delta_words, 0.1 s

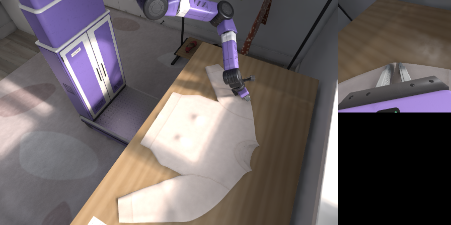R 456 995 809, 55 82 17, 29 0 -96, 27. Camera 1016, 0 82 57, 100 0 0

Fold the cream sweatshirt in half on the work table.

R down 3 near 6 tipaway 0 close 9
